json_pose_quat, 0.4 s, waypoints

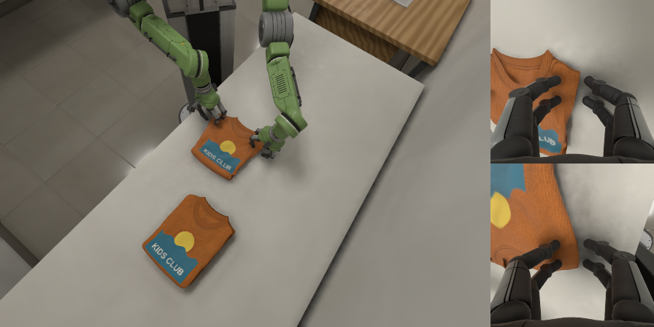R 304 -59 823, 19 14 -97, -79 -57 -23, 35, tips 18 -25 147, 18 25 147, -18 25 146, -18 -25 146. L 480 86 823, -20 -14 -97, 79 57 -25, 34, tips 19 25 146, 18 -25 146, -18 -26 146, -18 25 146. Base. Camera 810 -150 1622, -33 18 -93, 30 95 8
{"right": {"position": [0.304, -0.059, 0.823], "rotation": [0.103, -0.885, 0.450, -0.052], "gripper": 0.035, "thumb": [0.018, -0.025, 0.147], "index": [0.018, 0.025, 0.147], "middle": [-0.018, 0.025, 0.146], "ring": [-0.018, -0.025, 0.146]}, "left": {"position": [0.480, 0.086, 0.823], "rotation": [0.056, -0.452, -0.883, 0.110], "gripper": 0.034, "thumb": [0.019, 0.025, 0.146], "index": [0.018, -0.025, 0.146], "middle": [-0.018, -0.026, 0.146], "ring": [-0.018, 0.025, 0.146]}, "base": [0.000, 0.000, 0.000]}

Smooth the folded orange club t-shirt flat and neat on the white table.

{"right": {"position": [0.304, -0.059, 0.822], "gripper": 0.031, "thumb": [0.018, -0.022, 0.147], "index": [0.018, 0.022, 0.147], "middle": [-0.018, 0.022, 0.146], "ring": [-0.018, -0.022, 0.146]}, "left": {"position": [0.479, 0.086, 0.822], "rotation": [0.058, -0.452, -0.883, 0.113], "gripper": 0.032, "thumb": [0.019, 0.023, 0.146], "index": [0.018, -0.023, 0.146], "middle": [-0.018, -0.023, 0.146], "ring": [-0.018, 0.022, 0.146]}}
